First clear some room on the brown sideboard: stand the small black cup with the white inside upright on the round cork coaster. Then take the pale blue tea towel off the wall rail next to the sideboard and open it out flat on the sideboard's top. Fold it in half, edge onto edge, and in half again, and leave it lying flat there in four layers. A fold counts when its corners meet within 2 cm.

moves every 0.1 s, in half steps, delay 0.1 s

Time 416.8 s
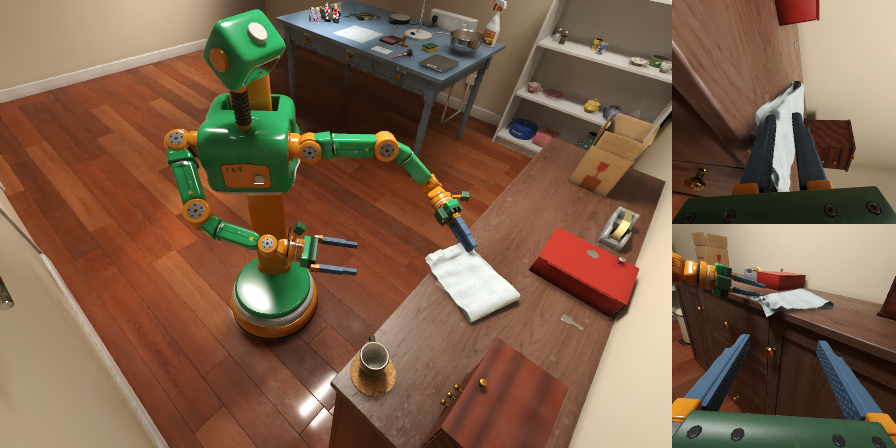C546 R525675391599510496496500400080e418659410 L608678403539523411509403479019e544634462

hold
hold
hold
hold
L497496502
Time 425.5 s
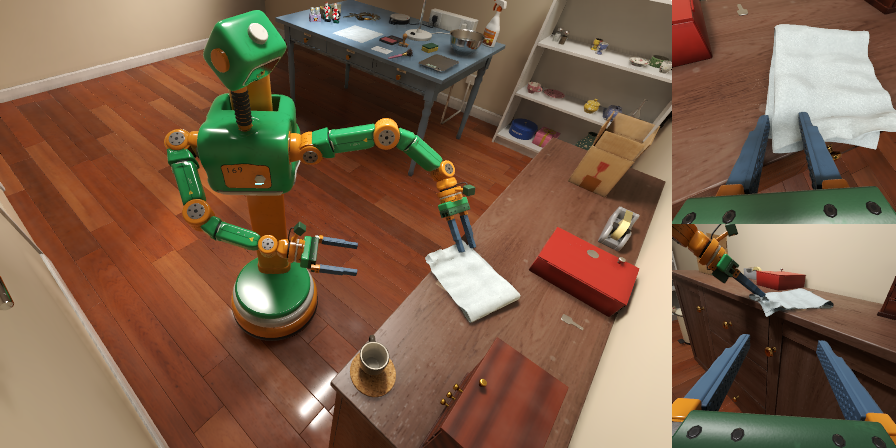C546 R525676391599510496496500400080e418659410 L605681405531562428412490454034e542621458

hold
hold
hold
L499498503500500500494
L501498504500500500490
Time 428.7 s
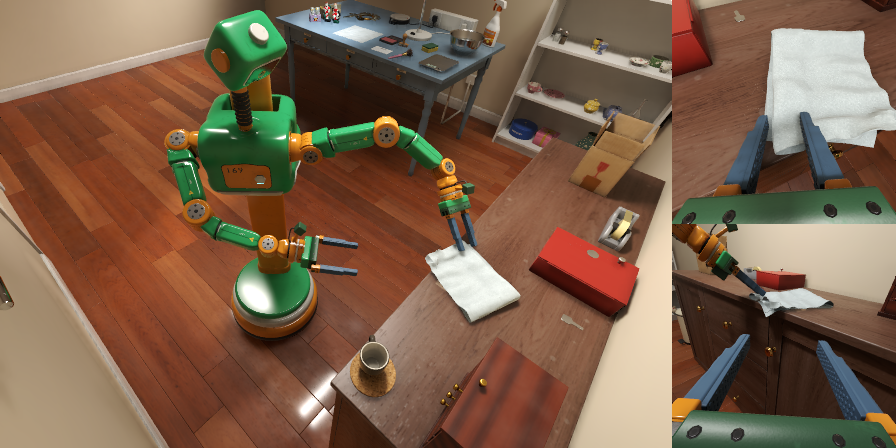C546 R525676391599510496496500400080e418659410 L605680404531561428410494456037e542619458

L497504502
L497504502
hold
L497502502
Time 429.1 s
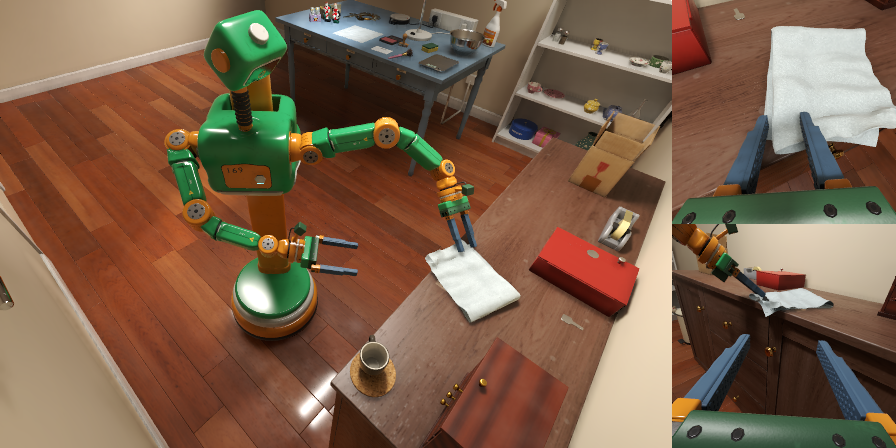C546 R525676391599510496496500400080e418659410 L605681404531561428410494456037e542620458

L497504502
hold
L497502502
L497504502
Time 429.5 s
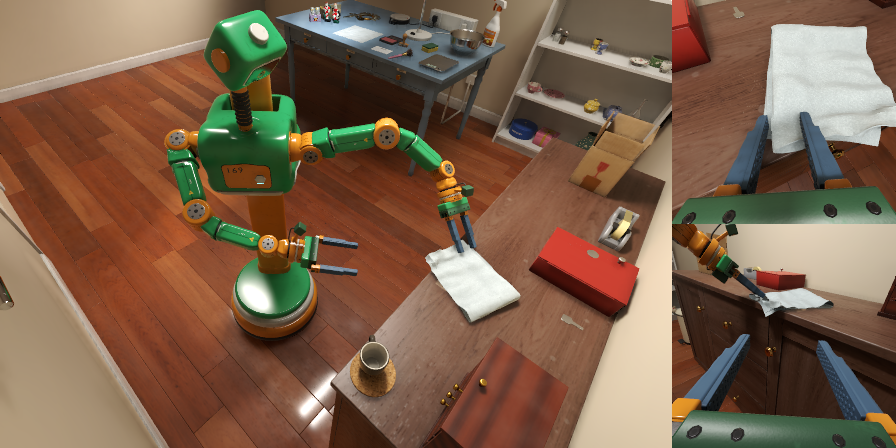C546 R525676391599510496496500400080e418659410 L605681404531561428410494456037e542620458

L497506502
L497498502
hold
hold
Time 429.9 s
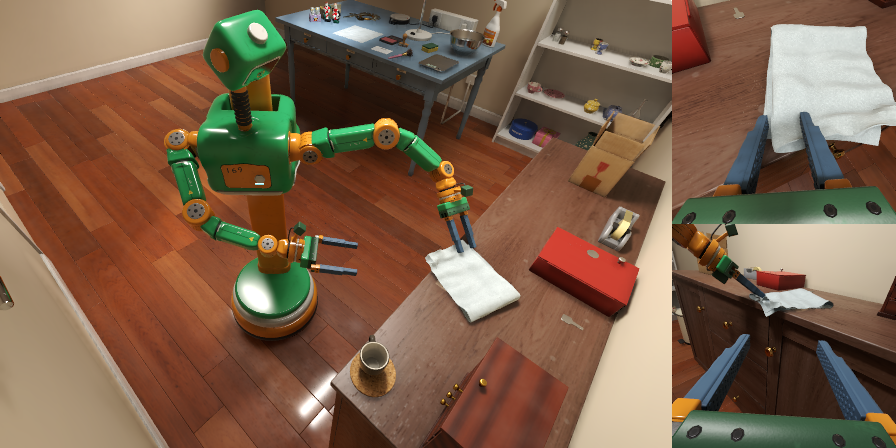C546 R525676391599510496496500400080e418659410 L605681405532561427410495456037e542621458

hold
hold
hold
L497500502499502498500
L496500501501502497500
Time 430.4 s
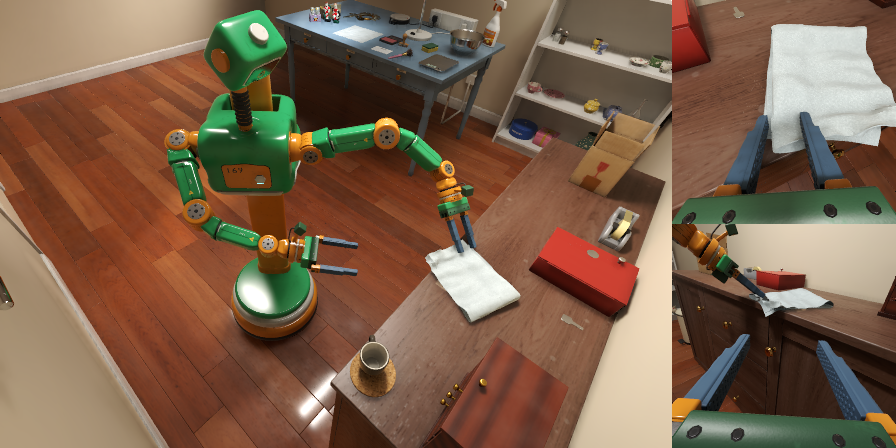C546 R525676391599510496496500400080e418659410 L605681405531561427410494457037e542620458

L497500502501502497500
L497500502502502496500
hold
L497502502500502500500
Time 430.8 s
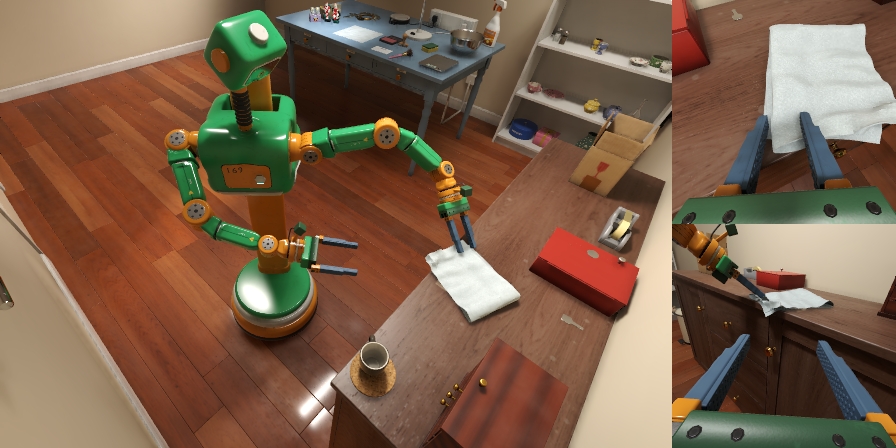C546 R525676391599510496496500400080e418659410 L605682404532561427409497458037e542620459

hold
L497500502
hold
L497502502
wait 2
L498502501500500500495
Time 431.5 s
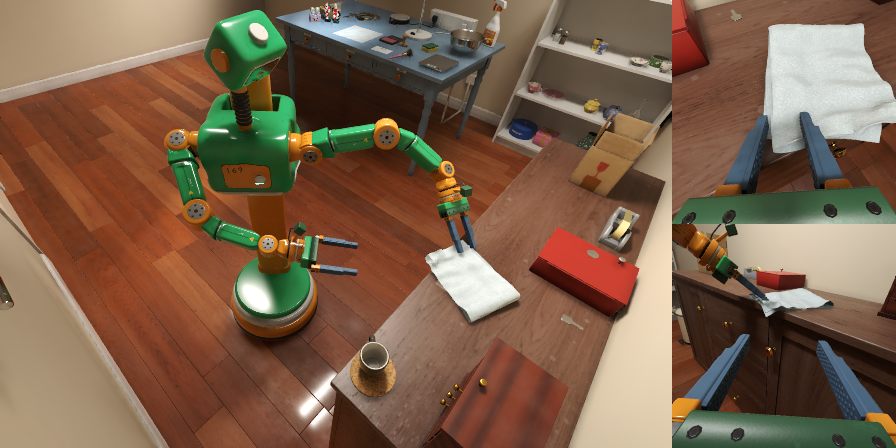C546 R525676391599510496496500400080e418659410 L605682404531561427409497459037e542621458

L499500503
L501500504500498500490
L502502503
L502500503501500502497
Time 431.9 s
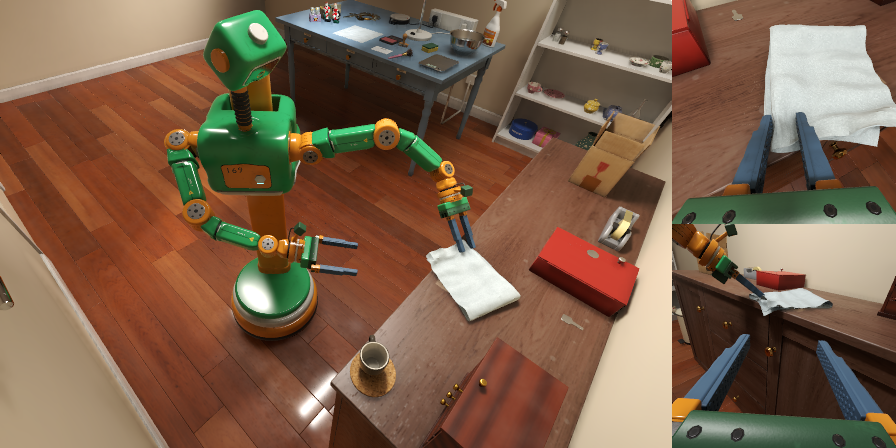C546 R525676391599510496496500400080e418659410 L606682405532561427409497458028e542621458

L502500503501500502500
L502502503
hold
hold
